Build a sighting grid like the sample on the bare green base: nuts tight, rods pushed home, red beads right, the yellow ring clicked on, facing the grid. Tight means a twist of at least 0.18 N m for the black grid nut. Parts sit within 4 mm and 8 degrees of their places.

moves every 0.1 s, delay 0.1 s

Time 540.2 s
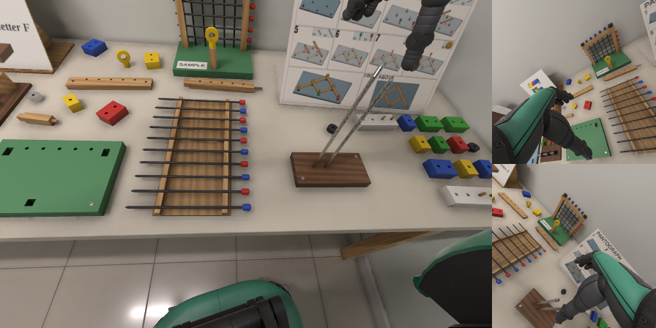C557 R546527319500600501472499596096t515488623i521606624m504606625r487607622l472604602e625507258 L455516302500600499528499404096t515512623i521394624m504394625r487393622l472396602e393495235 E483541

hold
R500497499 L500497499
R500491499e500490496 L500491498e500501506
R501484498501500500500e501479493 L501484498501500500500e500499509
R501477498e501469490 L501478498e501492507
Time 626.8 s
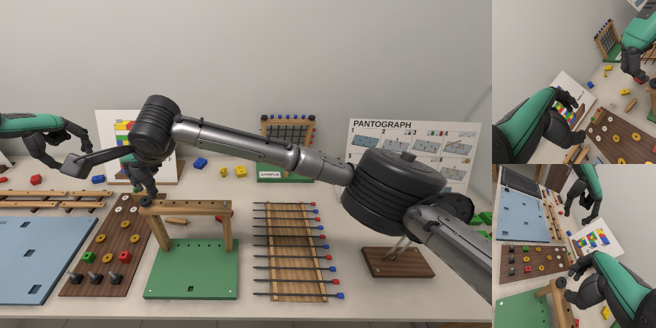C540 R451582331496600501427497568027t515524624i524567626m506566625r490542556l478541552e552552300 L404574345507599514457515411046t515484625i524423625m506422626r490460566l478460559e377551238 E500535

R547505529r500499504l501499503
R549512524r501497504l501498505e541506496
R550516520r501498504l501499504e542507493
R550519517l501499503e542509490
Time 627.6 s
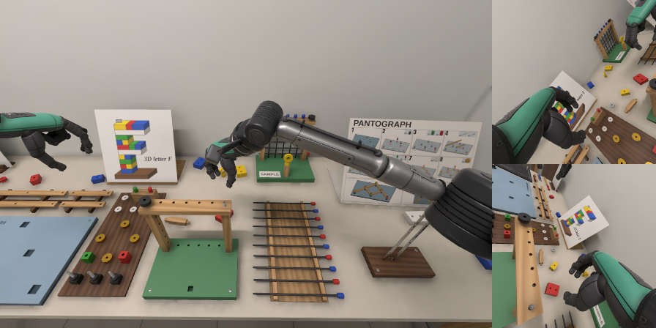C540 R490593348496600501427497568036t515521624i524572626m506572625r491539565l478539560e583557294 L404574345507599514457515411046t515484625i524423625m506422626r490460566l478460559e377551238 E500535

R549523512499500500500r500501501
R549523512
R547521512
R540519509
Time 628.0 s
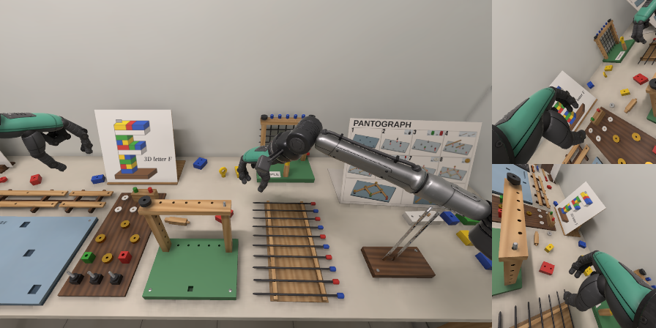C540 R511602353496600500427497568036t515521624i524572626m506572625r490540566l478539560e596561287 L403574345507599514457515411046t515484625i524423625m506422626r490460566l478460559e377551238 E500535

R530514507
R517507504
hold
R500500500
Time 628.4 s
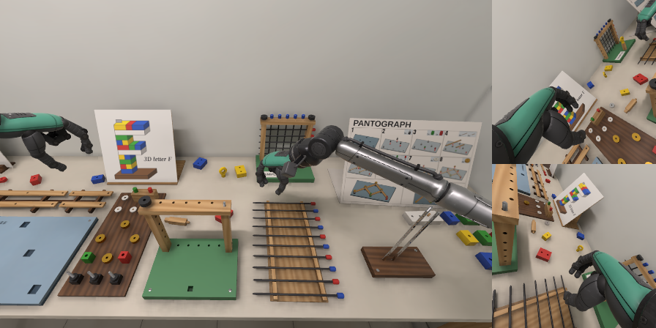C540 R521607356496600500427497568036t515521624i524572626m506572625r490540566l478539560e602562282 L403574345506599514457515411046t515484625i524423625m506422626r490460566l478460559e376551238 E500535

hold
hold
hold
B501498496
B504489486
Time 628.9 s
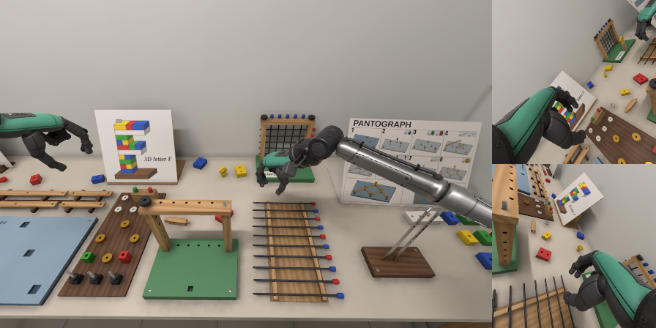C540 R521607356496600500427497568036t515521624i524572626m506572625r490540566l478539560e602562282 L404574345506599514457515411046t515484625i524423625m506422626r490460566l478460559e377551238 E500535

B509477470
B514464454
B517454441
B519447432
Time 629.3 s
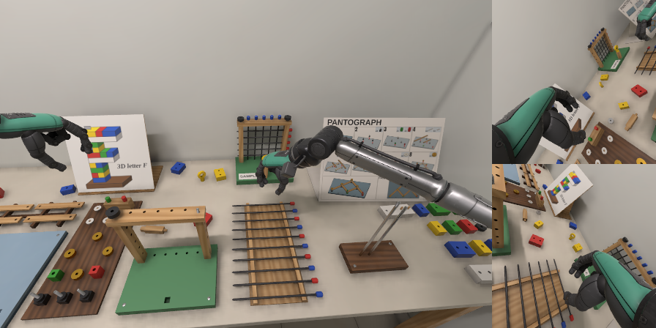C540 R522607356497600500427498568036t515521624i524572626m506572625r490540566l478539560e600562283 L404574345507599514457516411046t515484625i524423625m506422626r490460566l478460559e375551235 E500535

B519443427
B519442426
B519444429
B518450435
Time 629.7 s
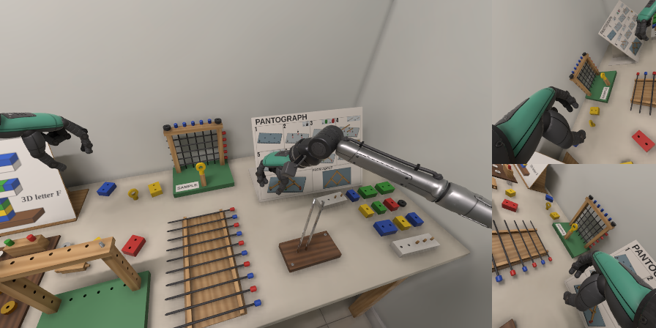C540 R521607356496600500427497568036t515521624i524572626m506572625r490540566l478539560e598562283 L404574345507599513457515411046t515484625i524423625m506422626r490460566l478460559e373551233 E500535

B515458445
B511469458
B507481474
hold
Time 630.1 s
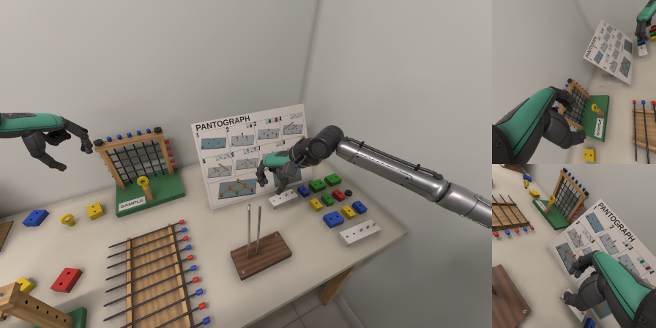C540 R521608355496600500427497568036t515521624i524572626m506572625r490540566l478539560e599562281 L403574345506599513457514411046t515484625i524423625m506422626r490460566l478460559e374551236 E500535

hold
hold
hold
hold
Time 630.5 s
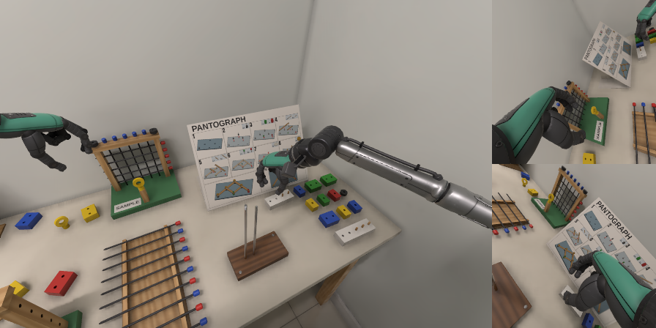C540 R521607356497600500427497568036t515521624i524572626m506572625r490540566l478539560e603562282 L404574345507599514457515411046t515484625i524423625m506422626r490460566l478460559e378551238 E500535

hold
hold
hold
hold
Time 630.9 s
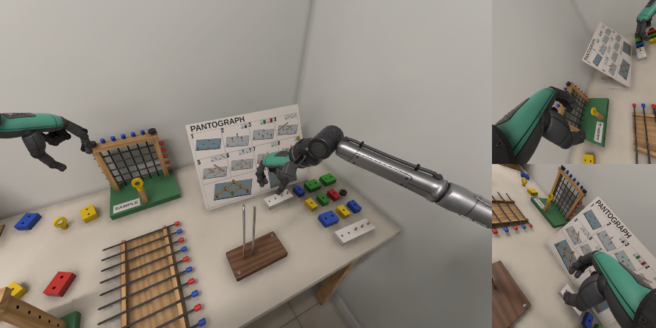C540 R521607356496600500427497568036t515521624i524572626m506572625r490540566l478539560e602562282 L403574345506599513457515411046t515484625i524423625m506422626r490460566l478460559e376551238 E500535

hold
R513504504501503499500
R526508509501505498500
R537511514502508497500
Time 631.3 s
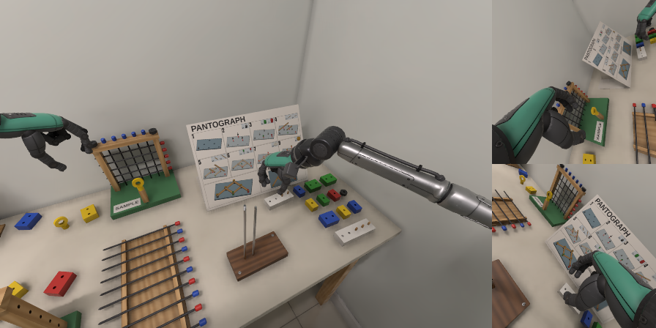C540 R524608357497600501429498570036t515521624i524572626m506572625r490540566l478539560e603562281 L404574345507599514457515411046t515484625i524423625m506422626r490460566l478460559e377551238 E500535

R542513516502509496500
R546515517502510495500
R547515517502510495500
R547514518503510495500
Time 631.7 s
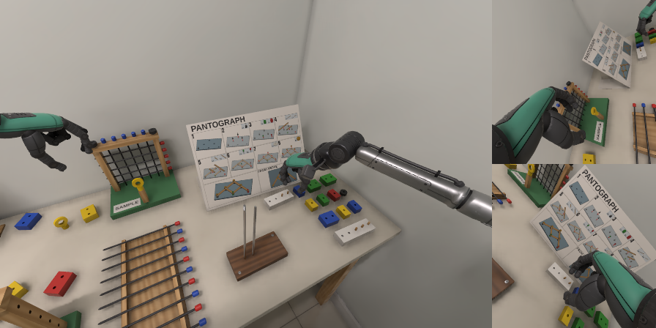C540 R542614364503600503438499578036t515521624i524572626m506572625r490540566l478539560e607562277 L403574345506599514457515411046t515484625i524423625m506422626r490460566l478460559e377551238 E500535

R548514518503510495500
R547514518503510495500e505497496
R547515518502510495500
R547514518503510495500
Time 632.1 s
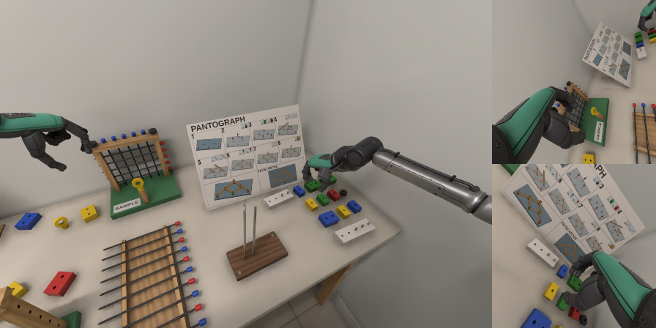C540 R562620371511599506450500586036t515521624i524572626m506572625r490540566l478539560e609561275 L403574345506599514457515411046t515484625i524423625m506422626r490460566l478460559e377551238 E500535

R547515517503510495500
R547514518503511495500
R547515518503510495500
R544518517502509496500
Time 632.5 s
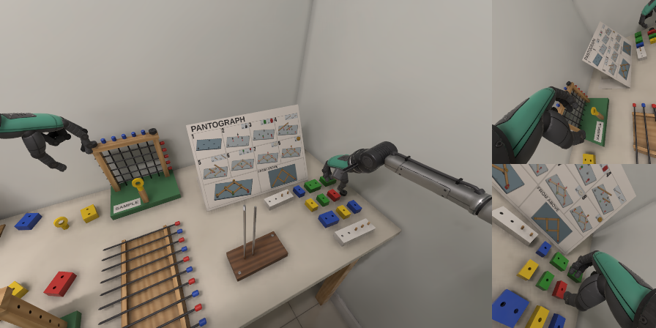C540 R581626379518598507463500593036t515521624i524572626m506572625r490540566l478539560e609562275 L403574345506599514457515411046t515484625i524423625m506422626r490460566l478460559e377551238 E500535

R538520515502508496500
R524521510502506497500
R511520504
R503515501
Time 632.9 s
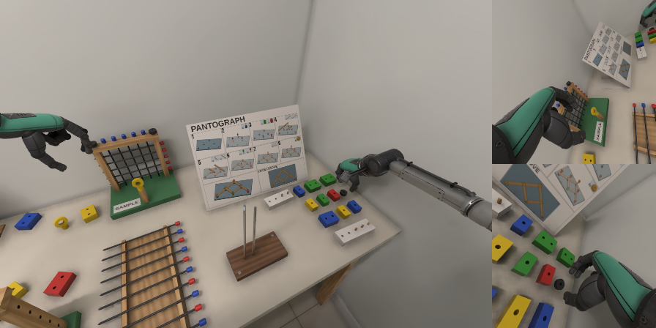C540 R595634384523597507473499596036t515521624i524572626m506572625r490541566l478539560e605565277 L404574345506599514457515411046t515484625i524423625m506422626r490460566l478460559e377551238 E500535

R500508500
R500503500
hold
R500501500
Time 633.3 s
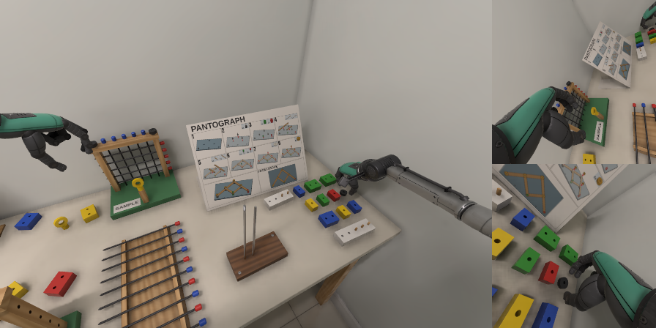C540 R595638384523597508472499596036t515521624i524572626m506572625r490541566l478539560e604566278 L404574345506599514457515411046t515484625i524423625m506422626r490460566l478460559e377551238 E500535

hold
hold
hold
R498502500499500499500
R497505500498500499500
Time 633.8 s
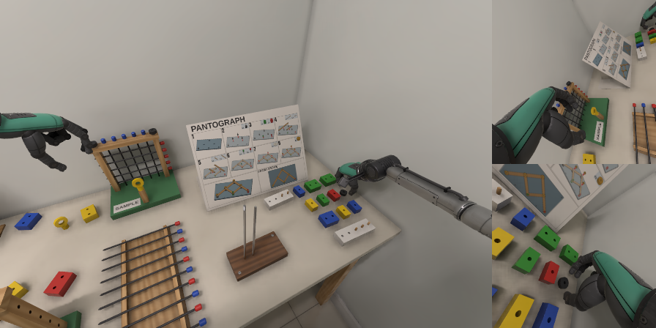C540 R595638384523597508472499596036t515521624i524572626m506572625r490540566l478539560e604566278 L403574345506599514457515411046t515484625i524423625m506422626r490460566l478460559e377551238 E500535

R497508500
R499509500
R500509500
R500509500
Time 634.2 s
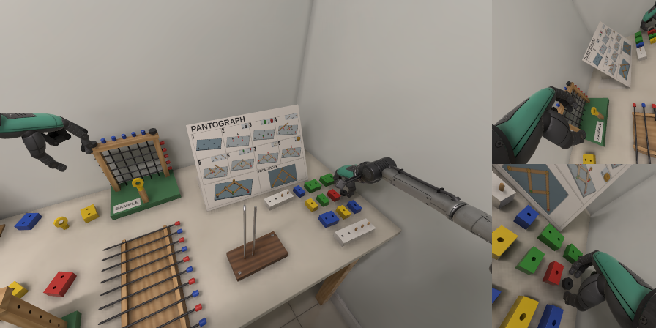C540 R595641384524597506473501596036t515521624i524572626m506572625r490541566l478539560e602567279 L404574345506599514457515411046t515484625i524423625m506422626r490460566l478460559e377551238 E500535

R499506500
R500503500
hold
hold
hold
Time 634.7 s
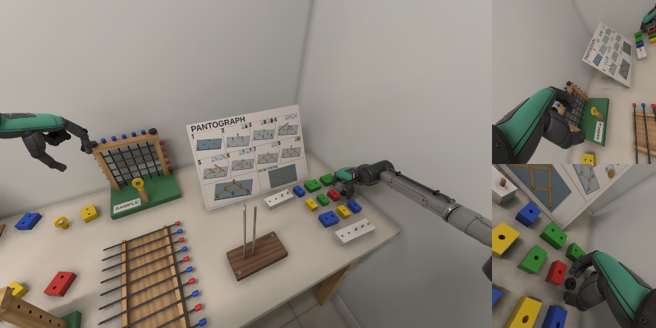C540 R594643384524597506472501596036t515521624i524572625m506572625r490541566l478539560e600569279 L404574345506599514457515411046t515484625i524423625m506422626r490460566l478460559e377551238 E500535

Rt500505500i500495500m500495500
hold
Rt500505500i500495500
Rt500505500i500494500m500495500
Rt500504500i500494500
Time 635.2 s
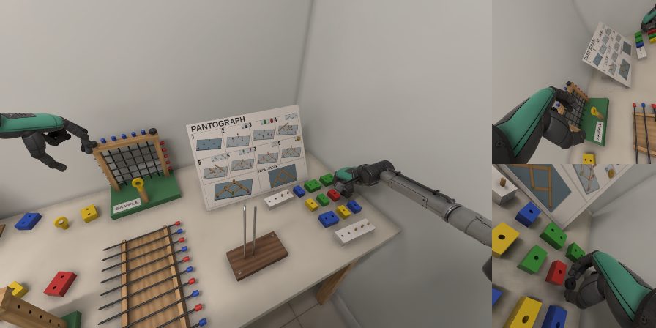C540 R594643384524597506472501596026t515526624i524568626m506567625r490541566l478539560e600569279 L404574345506599514457515411046t515484625i524423625m506422626r490460566l478460559e377551238 E500535

Rt500504500i500494500m500495500
Rt500499500i500494500m500500501
Ri500494500m500501500
Rt500504499i500498499m500498499
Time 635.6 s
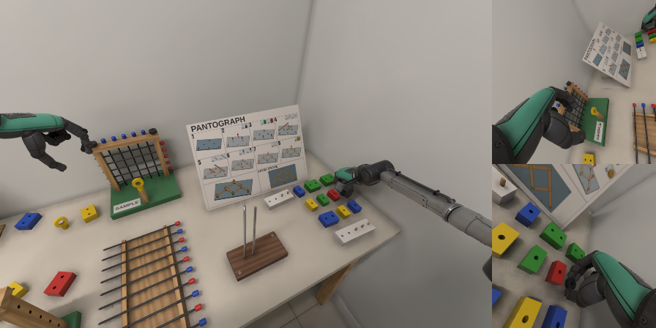C540 R595643384524597506472501596020t515527625i524562626m506564626r490541566l478539560e600569279 L404574345506599514457515411046t515484625i524423625m506422626r490460566l478460559e377551238 E500535

Rt501512497i499496498m500495498r500500499l501500498
Rt502519495i499494497m500492497r500500497
R500501500t502514496i499495498m500494498l501500497
R500499500i499494498r500500497l501500497
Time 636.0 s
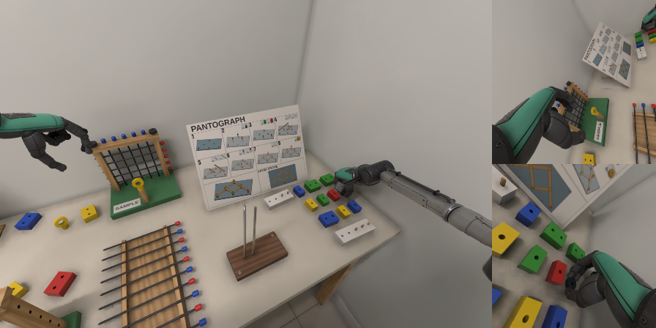C540 R595644384524597506472501596017t515530624i524561625m507563625r490540564l479539558e600569279 L404574345506599514457515411046t515484625i524423625m506422626r490460566l478460559e377551238 E500535

R500495499r500500497
R500491500t501511497l500500498e506493499
R501486500r499500497l500500498
R500485500l500500498
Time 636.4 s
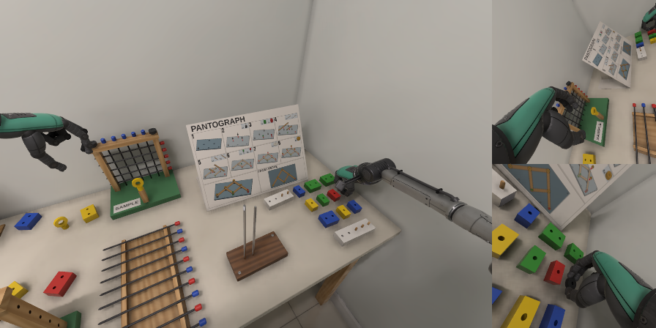C540 R595641384524597506472501596017t515530624i524561625m507564625r491540561l479539555e601567279 L403574345506599513457515411046t515484625i524423625m506422626r490460566l478460559e377551238 E500535

R500486500r500500497l500501498
R499489500
R500492500
R500495500r500501498l500501498
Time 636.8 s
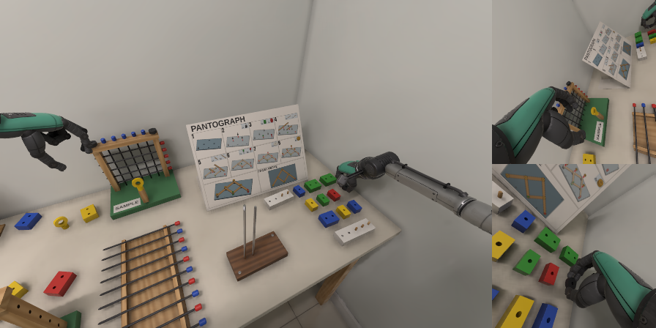C540 R594636384524597506472501596017t515530624i524561625m507564625r490540558l479540553e604565278 L404574345506599514457515411046t515484625i524423625m506422626r490460566l478460559e377551238 E500535

R501497500
hold
R500498500m499493497r499502499l500501499
R500499500
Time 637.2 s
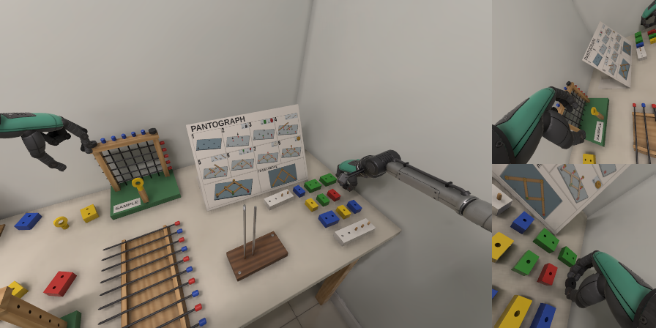C540 R595635384524597506472501596017t515530624i524561625m507564625r490541556l478541551e604564278 L403574345506599514457515411046t515484625i524423625m506422626r490460566l478460559e377551238 E500535

hold
hold
hold
R494493494500495500500
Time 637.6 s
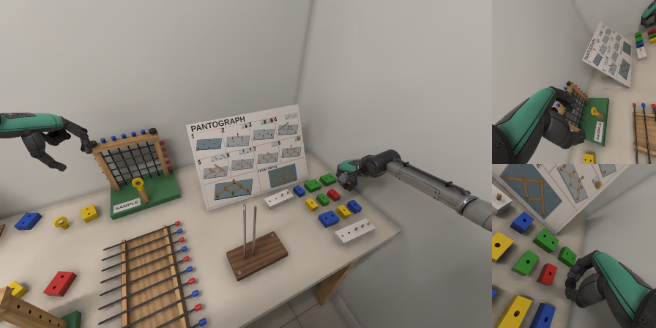C540 R595635384524597506472501596017t515530624i524561625m506563625r490543556l478542551e604564278 L403574345506599514457515411046t515484625i524423625m506422626r490460566l478460559e377551238 E500535

R487486489500490500500
R482479484500486500500
R479477481500484501500t501513496
R477475479500483501500t501515496i498493498m500492497
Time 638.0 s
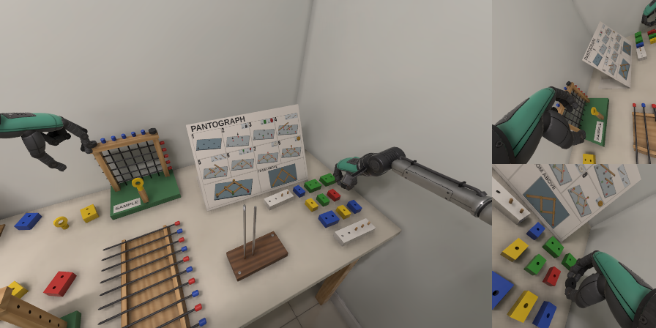C540 R589629379523597510459501591017t515530624i524561625m506563625r490543556l478542551e609563275 L403574345506599513457515411046t515484625i524423625m506422626r490460566l478460559e377551238 E500535

R476474478500483501500t501517495i498492498m500491497
R476473478500482501500
R476473479500482501500
R476473479500482500500i499492497
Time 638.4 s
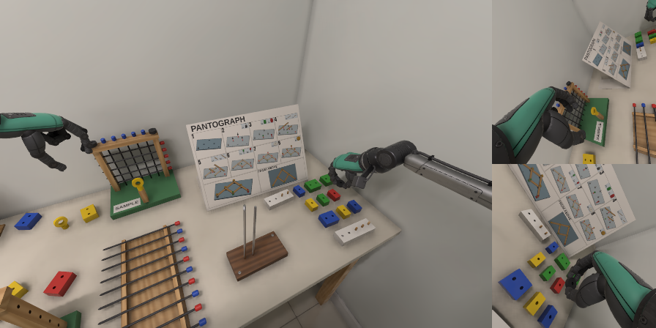C540 R579618371520597516438500578017t515530624i523561626m506563625r490543556l478542551e615558269 L403574345507599513457515411046t515484625i524423625m506422626r490460566l478460559e377551238 E500535

R475473479500482500500
R476474479499482500500
R476474480499482501500
R477474480499482501500
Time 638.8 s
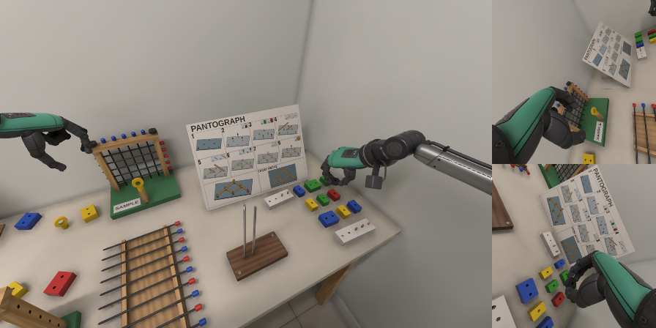C540 R569607362516597521420500560016t515530624i524560625m506563625r490543556l478542551e619555265 L404574345507599514457515411046t515484625i524423625m506422626r490460566l478460559e377551238 E500535

R479476481500483501500e503491499
R482480484500486500500
R486484488499489500500
R492491494t501514496i499494498m500492497
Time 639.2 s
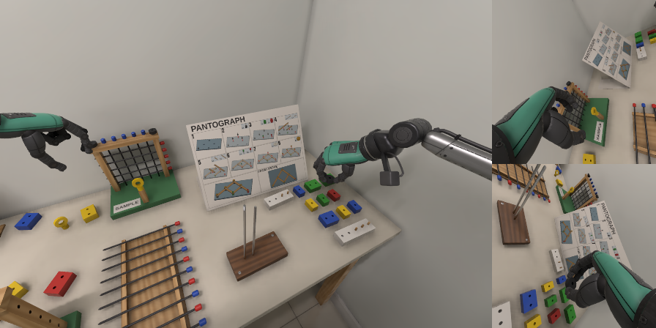C540 R561599355511597524409500541016t515530624i524560625m506563625r490543556l478542551e621552264 L403574345506599514457515411046t515484625i524423625m506422626r490460566l478460559e377551238 E500535

Rt500511497i499495498m500493497
hold
hold
Ri499495499
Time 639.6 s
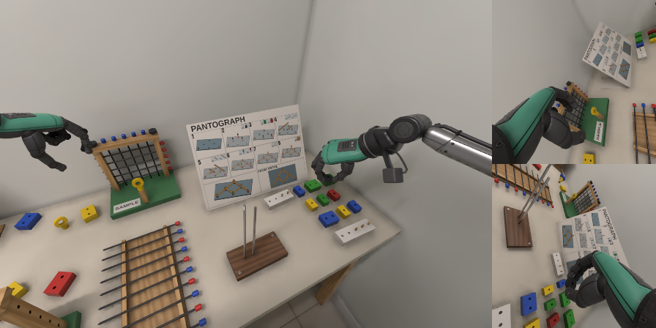C540 R560597355510597523408500538017t515530624i524561625m507563625r490543556l478542551e620551264 L403574345506599513457515411046t515484625i524423625m506422626r490460566l478460559e377551238 E500535

B499503502
B497509507
B495516512
B492522517
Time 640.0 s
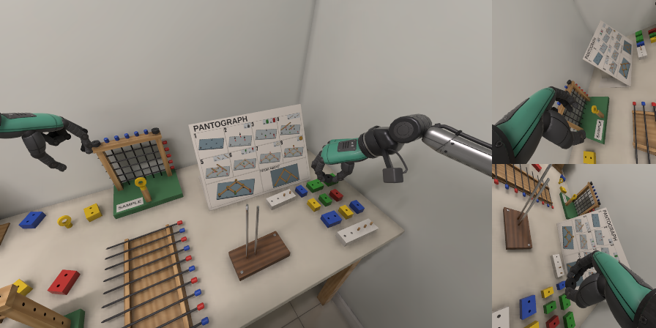C540 R559598354509597523408500538017t515530624i524561625m507563625r490543556l478542551e620551264 L403574345506599513457515411046t515484625i524423625m506422626r490460566l478460559e376551239 E500535

B490528521
B488534526
B486538530
B484542533
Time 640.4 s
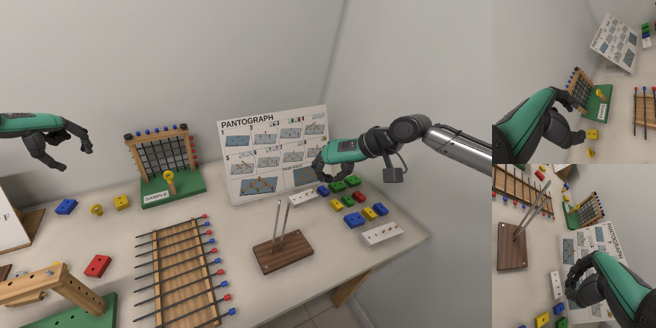C540 R560597355510597523408500538017t515530624i524561625m507563625r490543556l478542551e622551264 L403574345506599513457515411046t515484625i524423625m506422626r490460566l478460559e378551240 E500535

B483546535
B482549537
B481551539
R499499499 B480552541
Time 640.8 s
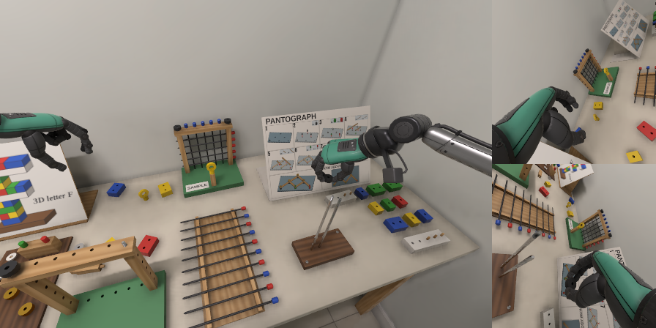C540 R560597354510597523408500538017t515530624i524561625m507563625r490543556l478542551e623551264 L403574345506599513457515411046t515484625i524423625m506422626r490460566l478460559e379551241 E500535

B480552541
B481551540
B482550539
B482548537
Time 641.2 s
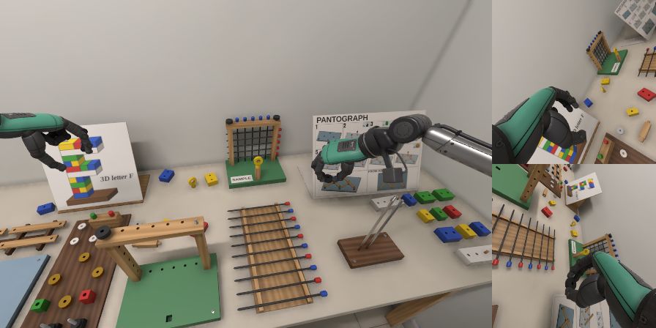C540 R560597355510597523408500538017t515530624i524561625m507563625r490543556l478542551e624551264 L404574345507599514457515411046t515484625i524423625m506422626r490460566l478460559e380551241 E500535

B483545535
B485541531
B487537528
B489531524
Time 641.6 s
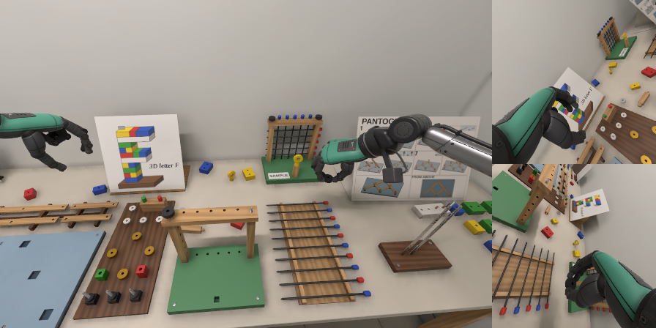C540 R560597355510597523408500538017t515530624i524561625m507563625r490543556l478542551e623551264 L404574345507599514457515411046t515484625i524423625m506422626r490460566l478460559e379551240 E500535

B491526520
B493520515
B495513510
B498506506
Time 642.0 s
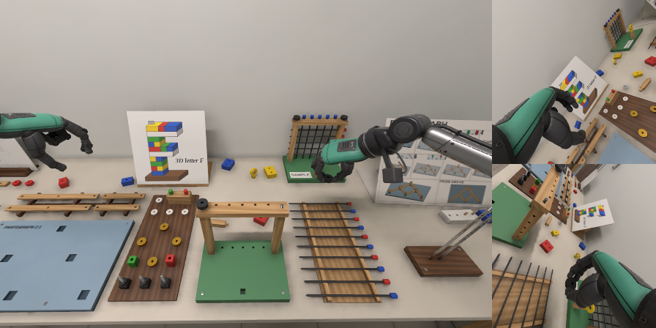C540 R560597354510597523408500538017t515530624i524561625m507563625r490543556l478542551e622551265 L404574345507599514457515411046t515484625i524423625m506422626r490460566l478460559e378551239 E500535

hold
hold
hold
hold
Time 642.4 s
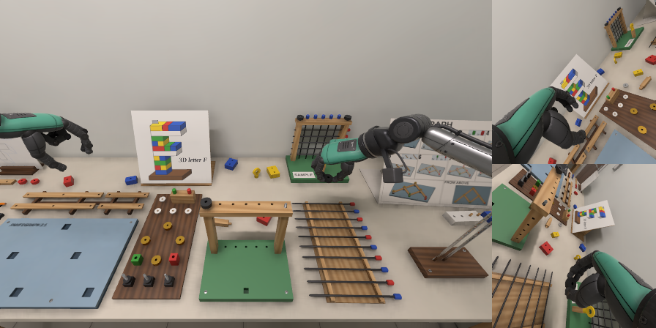C540 R560597354510597523408500538017t515530624i524561625m507563625r490543556l478542551e620551264 L403574345506599513457515411046t515484625i524423625m506422626r490460566l478460559e376551238 E500535

hold
R493496494500495500500
R488493489500490500500
R482489484500485500500
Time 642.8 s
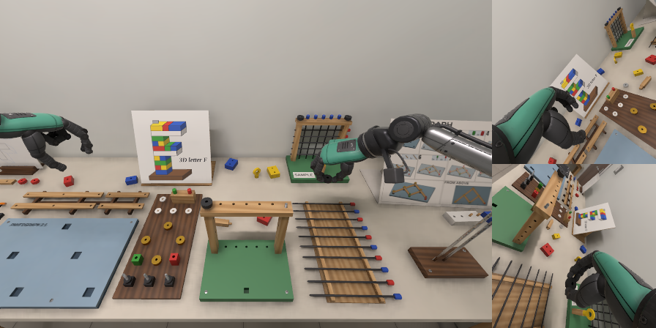C540 R558596353509597523406500534017t515530624i524561625m507563625r490543556l478542551e621551265 L404574345507599514457515411046t515484625i524423625m506422626r490460566l478460559e377551238 E500535

R479487481500483500500
R477486479500482500500
R476486479500481500500
R476486479500481500500
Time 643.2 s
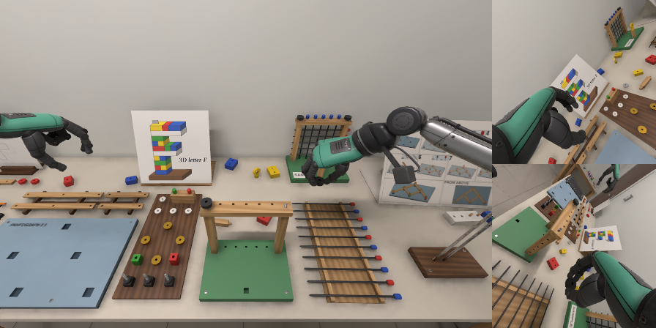C540 R549591345503597525401501511017t515530624i524561625m507563625r490543556l478542551e620551265 L404574345506599514457515411046t515484625i524423625m506422626r490460566l478460559e377551238 E500535

R477486480500481500500
R477486480500481500500t501512497
R477486479499481500500
R476486479499481500500
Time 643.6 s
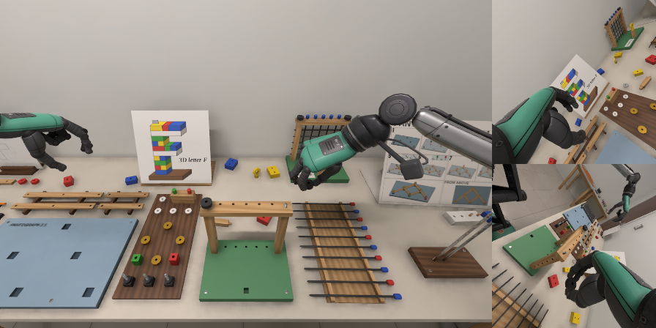C540 R539586337497597526401501484017t515530624i524561625m507563625r490543556l478542551e618551269 L403574345506599514457515411046t515484625i524423625m506422626r490460566l478460559e377551238 E500535

R477486480500481500500
R477487480500482501500e490498513
R479490481500483501500e491497512
R485500486500488500500
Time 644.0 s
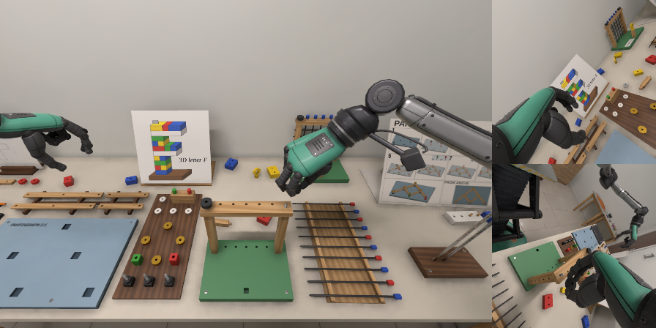C540 R529580328490597524409501459017t515529624i524561625m507563625r490543556l478542551e614552274 L404574345506599514457515411046t515484625i524423625m506422626r490460566l478460559e377551238 E500535

R491509492499493500500
R496510497499497500500
R498506499
R499503499500499500500
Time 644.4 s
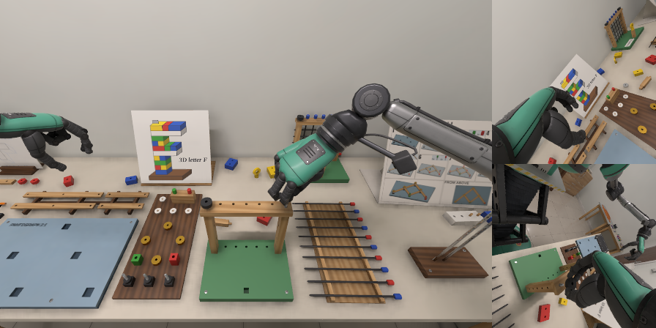C540 R526583325488597522413501450017t515529624i524561625m507563625r490543556l478542551e612552276 L404574345506599513457515411046t515484625i524423625m506422626r490460566l478460559e377551238 E500535

R500502499
hold
hold
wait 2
R500500500
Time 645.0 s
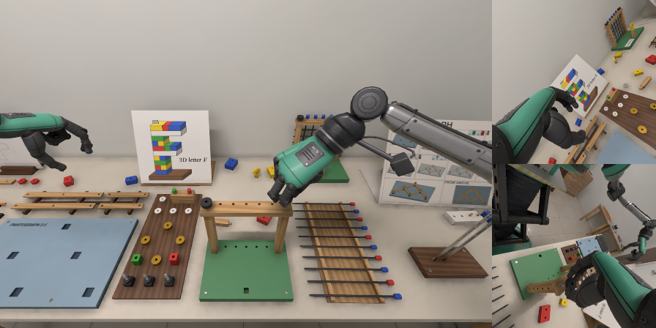C540 R526584325488597522414501449017t515529624i524561625m507563625r490543556l478542551e612553276 L403574345506599514457515411046t515484625i524423625m506422626r490460566l478460559e377551238 E500535

R500501500
R500502500499500500500
R500503501499500499500
R501503501499500499500
R501503501499500499500
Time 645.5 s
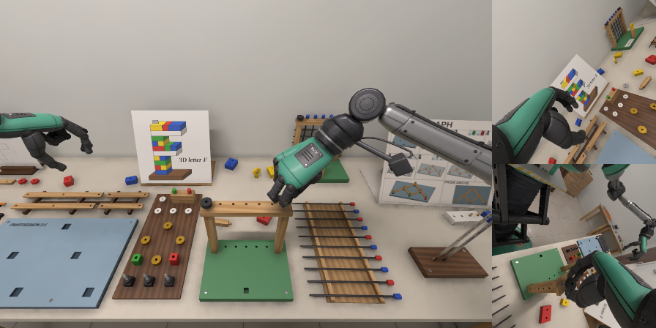C540 R526585326488597521414501449017t515529624i524561625m507563625r490543556l478542551e611553276 L403574345506599514457515411046t515484625i524423625m506422626r490460566l478460559e377551238 E500535

hold
R500501500
hold
hold
R500500500
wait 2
R500501500499500500500
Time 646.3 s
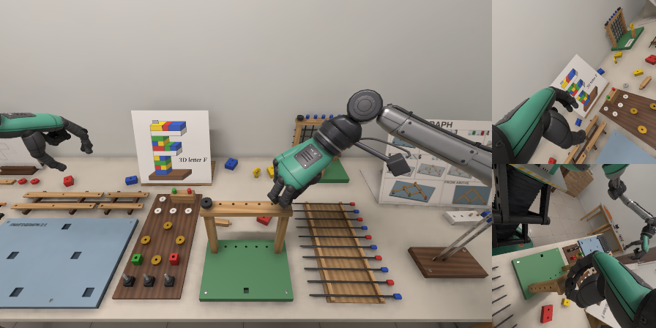C540 R526586326489597520414501449017t515529624i524561625m507563625r490543556l478542551e611553277 L404574345506599514457515411046t515484625i524423625m506422626r490460566l478460559e377551238 E500535

hold
R500501499
R500501499500500499500
R501503500
